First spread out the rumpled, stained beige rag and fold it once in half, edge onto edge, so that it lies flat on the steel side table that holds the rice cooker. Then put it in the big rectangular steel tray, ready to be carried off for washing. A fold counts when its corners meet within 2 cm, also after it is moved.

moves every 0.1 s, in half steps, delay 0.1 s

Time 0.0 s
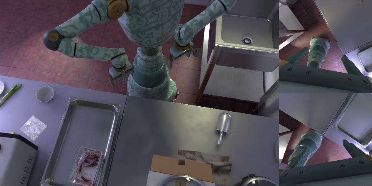C562 R471787419501600500418500443110e403708426 L546769436500600500417500444110e602691476

hold
L499500502
L493500502502496504500
L484500505503490510500e503508500
L474502505505482516500e503508500
L462500507510476523500e503510500
L451498508514468528500e507518500
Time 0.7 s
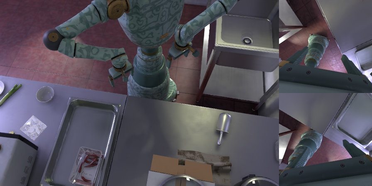C562 R471787419501600500418500443110e403708426 L543770436493600502422496438110e602693476

L440492507516460535500e506522499
L432486503521454541500e507522500
L426480499528446546500e508526499
L422468491534438548500e509528502
L422458481541432552500e509534502
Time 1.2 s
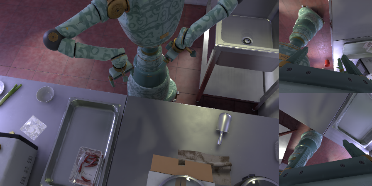C562 R471787419501600500418500443110e403708426 L527767437459591509454488412110e604698476

L427444464548426556500e510538503
L435436450555420560500e510546503
L448428433563416563500e512544507
L468426413572414565500e510542507
L494426395575412567500e511542508
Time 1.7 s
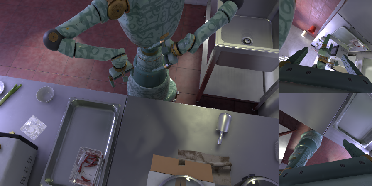C562 R471787419501600500418500443110e403708426 L509752426416554497520527406110e606707477

L522426379577410571500e513538510
L555426366574412571500e515530514
L588430358569412571500e515522514
L616440364565412570500e516512512
L636458377564414571500
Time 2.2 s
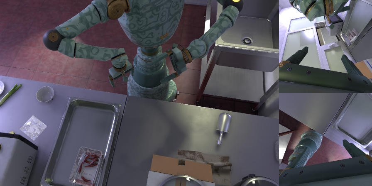C562 R471787419501600500418500443110e403708426 L518733393416514447531592476110e608715479

L650478396564416571500e516506512
L655500419564420571500
L652522445563424568500
L641536469562428564500
L626546490558434562500
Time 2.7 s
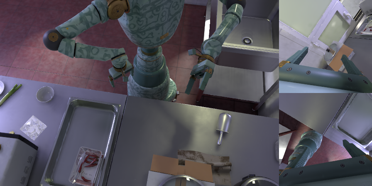C562 R471787419501600500418500443110e403708426 L557730369464519409462586533110e612716482

L610552508556438558500e510508510
L591552522553446553500
L576544533548452546500
L559534538542458537500
L545524540539466532500e506496505
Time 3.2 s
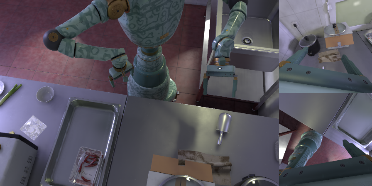C562 R471787419501600500418500443110e403708426 L584743372494554416410534528110e616716485

L534514538532472527500
L526510535529478522500
L519504532522482517500
L513500525517486513500e503496502
L508500519513492510500
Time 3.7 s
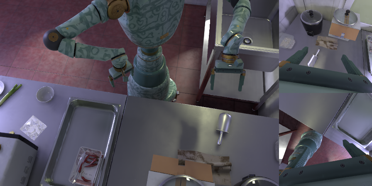C562 R471787419501600500418500443110e403708426 L593747382498575434401505509110e618713486

L503502512508496506500
hold
hold
R530486470496508499492 L500498500501500498492
R562476439493518500484 L500498500501500498484
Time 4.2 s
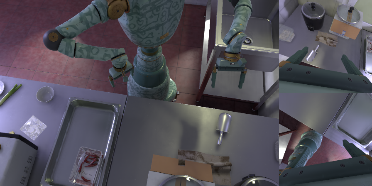C562 R471787419501600500418500443110e403708426 L594748384497579438400500505110e618713487

R575472424493522500500 L500500500500500500500
R575472424491522498491 L500500500500500500491
R576470427491522498500 L502500501
R575470429491524498492 L500498503500500500492
R574470426491524498500
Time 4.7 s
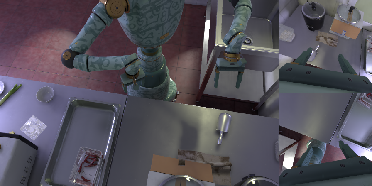C562 R489780401501600493408499460085e418734418 L594747384497579439400500505085e618713486

R574470426491522498492 L500498500500500500492
R574470426490522497500
R573470427490522497492 L499500502500500500492
R573470427490524497500e590498471
R573470427490524497491e592496475 L499500502500500500491
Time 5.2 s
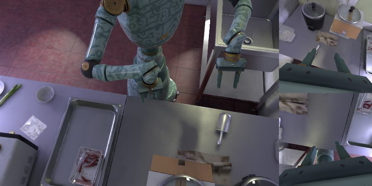C562 R510772382501599486402498480061e441737406 L594747384497579439400500505061e618713486

R573470425490522497500e593490480
R573470425491522498492e597486486 L500498500500500500492
R571470426488522499500
R571470426488522499492 L500498503500500500492
R573468425490522497500 L500498503
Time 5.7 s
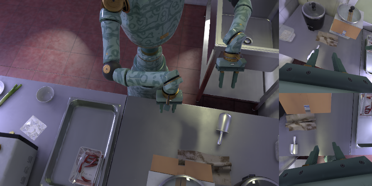C562 R529764362498598479400498501044e467733401 L594747384498579439400500505044e618713486

R568472431490522497500
R541482456
hold
R497500498
hold
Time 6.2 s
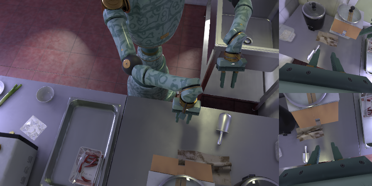C562 R543758349495597475401499515036e487725402 L595747385497579439400500505036e618713487

hold
hold
hold
L500498503
hold
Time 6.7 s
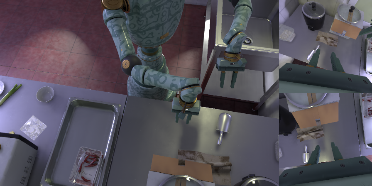C562 R543758349496597474401500514036e487725402 L594747385497579439400500505036e618713487

hold
hold
R500502500 L500502500
R500508500e502512501 L499508502e500514500
R499516502e501522498 L499516502e501528498
R499524502e500532497 L500524500e501538498
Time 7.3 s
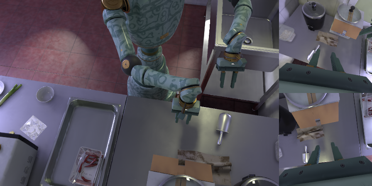C562 R543759349496597474401500514036e487726402 L594748385497579439400500505036e618714487

R500532500e500538497 L501532498e502544497
R500540500e499544494 L500540500e504548498
R500548500e499550494 L499550502e504556498
R500552500e498552496 L499552502e504558498
R500546500e496546495 L500544500e504550498
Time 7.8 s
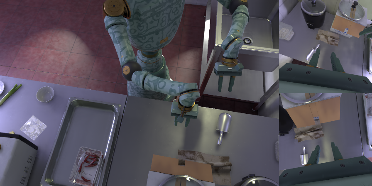C562 R543770349496597474401500514036e487737401 L594759385497579439400500505036e619726486

R499540502e498542493 L502540501e507544498
R499538502e498542493 L499538502e507544498
R500536503e498542493 L499538502e505544496
R502536501e499540492 L500536500e505542496
R500536500e497540490 L502536501e508542496
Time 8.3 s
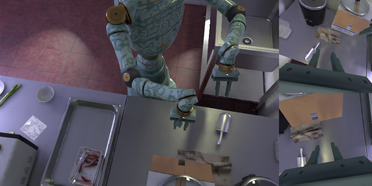C562 R543781349496597474401500514036e486749400 L594770385497579439400500505036e620739485

R499540502e497542490 L500540500e508546496
R499540502e497542490 L500540500e506546495
R500538500e497540490 L499538502e506544495
R500538500e497540490 L499538502e508542496
R499538502e496538489 L499536502e508542496
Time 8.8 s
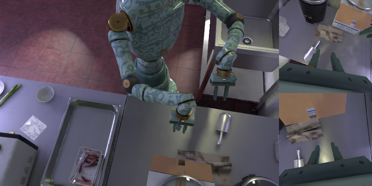C562 R543792348496596474401500514036e485761398 L595781385497579439400500505036e622751484

R499538502502500501500e496538489 L500536500e509542494
R499538502e495540486 L500538500e509544494
R500540500e494542485 L499542502502500501500e510548493
R500542500e493542487 L499542502e510550493
R499544502e493542487 L500544500e510550493
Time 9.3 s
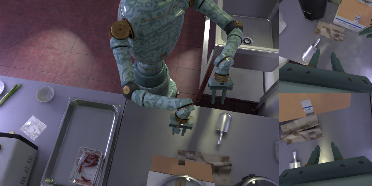C562 R543803348496597475401499514036e483771394 L595792385497579439400500505036e625763483

R499540502e491540486 L500542500e512548494
R499542502e491540486 L500544503e512550494
R500542500e491538486 L499540502e512548494
R502542501e492534484 L500540500e510546493
R499538502e489532484 L499538502e510544493
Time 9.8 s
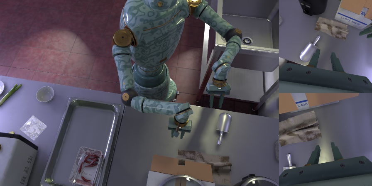C562 R543815348496597474401499514036e481783390 L595804385497580439400500505036e628776481

R499538502e489532484 L499538502e512544494
R499536502e491528483 L499536502e513544493
R499538502e489528482 L499538502e513546493
R499534502e487524480 L499534502e514544491
R499526502e489518482 L499526502498500499500e513536490
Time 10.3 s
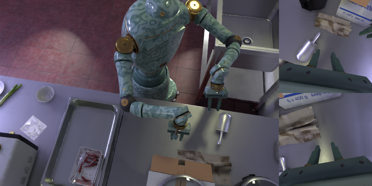C562 R543825349496597474401499514036e478791386 L594814385497579439400500505036e631788479

R499516502e491508486 L499516502e510526493
R499506502500500497500e492496491
R498500503e495492496 L498500503
hold
hold
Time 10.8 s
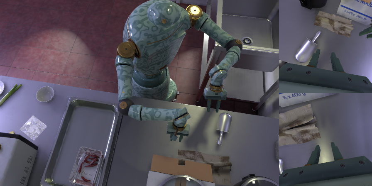C562 R543829349497596474401500515036e476792382 L595818385498579439400501505036e633794477

hold
hold
R513528473
R525556444
R531570430500502503500
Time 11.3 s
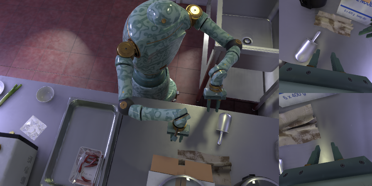C562 R544831347497597474401501514036e478793383 L594818385498579439400501505036e633794478

R530564435
R518538461
R505512486
hold
R499500502
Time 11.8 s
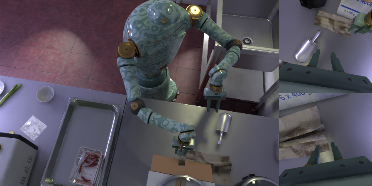C562 R549844334495597475401499516036e490798385 L594818385498579439400501505036e633794478

R499502502
R499512502
R499524502
R498532503
R498532503
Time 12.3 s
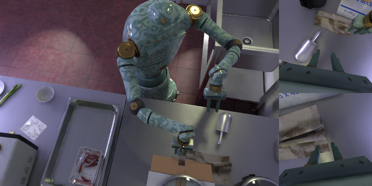C562 R549846334495597475401499515036e489800386 L594818385498579439400501505036e633794478

R496532502
R496530502
R495524504
hold
R496524502503498502500
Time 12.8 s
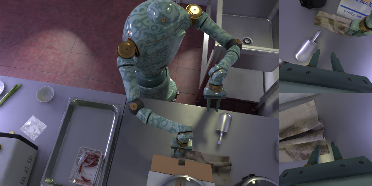C562 R549851334497596473401501516036e488802386 L594818385498579439400501505036e633794478

hold
hold
R499522502502500504491
R503520502502500504482
R507518500
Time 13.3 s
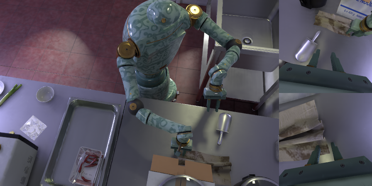C562 R549851335498596473401502515023e488802386 L594818385498579439400501505036e633794478

R504516498504500505491
R506514499
R506512499500500503495
R508510499
R507508500502500501500
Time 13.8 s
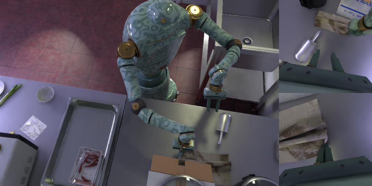C562 R551851334496596474401500515002e491802387 L594818385498579439400501505036e633794478

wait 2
R500508500
hold
R497506500
R482496504 L494504495
R466486509 L489508492499498502500
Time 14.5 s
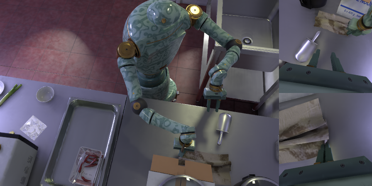C562 R552851334496597474401500515002e493801387 L594818385498579439400501505036e633794478

R453482512 L481508488499496502500
R448484516 L477508490
R441490518503500500500 L473512487500496500500
R431494521504498501500 L466514482500496500500
R426496521504498501500 L463514479500496500500
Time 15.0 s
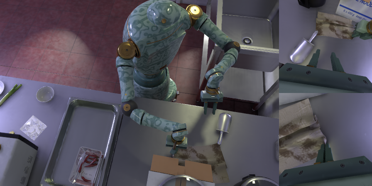C562 R542848337496597474401500515002e478802385 L590820382498579438400500503036e629795474

R425496523504500501500 L463514482500496500500
R426498524504500501500 L463514482500496500500
R427498523504498501500 L465514481500496500500
R425498523 L463514479500496500500
R425498523503500500500 L462512481500496500500
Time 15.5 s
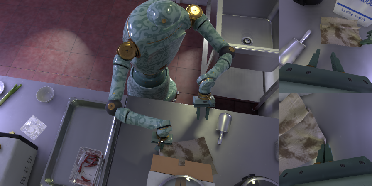C562 R520847343497597477401500513002e457801387 L580825376501579439400500498036e621796467

R425498523506500499500 L462512481498496499500
R431498521 L466512482498496499500
R458498513 L477508490
R485498506
L502500501
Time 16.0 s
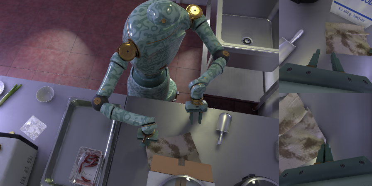C562 R503847347497598479401500513002e440798392 L571828371503579439400501495036e613797462

R500500500
R500500500500498500500
hold
hold
L499498502
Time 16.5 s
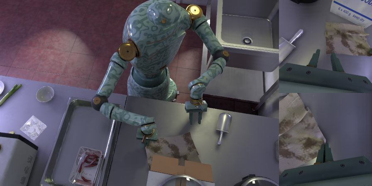C562 R503847348497598480401500512002e440798392 L571828371503579438400500495036e613797462

hold
hold
hold
L492526481502488501500
L482554464503476502500
L477566457504474501500
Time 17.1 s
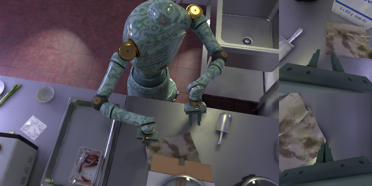C562 R503847348497598480401500512002e440798392 L570832368506579440401500489036e610798460

L479560459504476501500
R499498502 L488536476503484500500
hold
L500500500
hold
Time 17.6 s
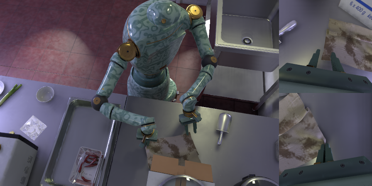C562 R503847348497598480401500512002e440798392 L567842362515581443403500475036e595800455

hold
L499512502
L496526502
L496532502
L497530500
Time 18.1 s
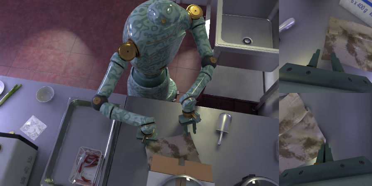C562 R503847348497598480401500512002e439798392 L566845362515581443403500475036e595802455

L497530500
L497528500
L499518502
hold
hold
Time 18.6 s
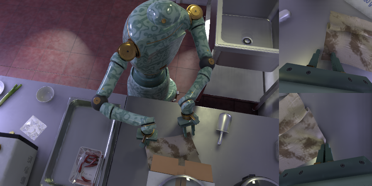C562 R503847348497598480401500512002e440798392 L566852361515581443403500475036e593805456

hold
L502506501
L500510500500500500491
L497510500
L497510500503500500491
L493510500
L494510498503500500491
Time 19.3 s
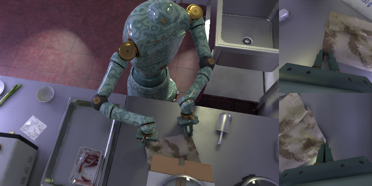C562 R503847348497598480401500512002e440798392 L565852361514580442403499475018e593805456

L491510498
L493510500501498498495
L491510498
L491510498
hold
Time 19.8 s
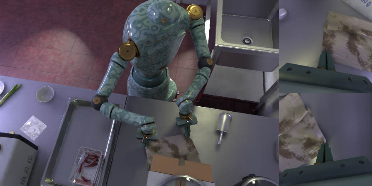C562 R503847348497598480401500512002e440798392 L563852361515580442403500474002e590805455

hold
L500510500502500501490
hold
R499496502 L498506499502502501500
R491480508502502501500 L494484498502508501500e505484496
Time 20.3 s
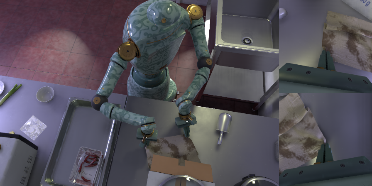C562 R503847348497598480401500512002e440798392 L562852361515580442403500475002e590805455

R482458517503504500500 L488454496503516500500e510472493
R472442527504506498500 L482428491500520500500e507464490
R465432533506506499500 L475418486500522500500e498460489
R458424538507506500500 L472410481500526500500e488450486
R455416539508506499500 L470402477500528500500
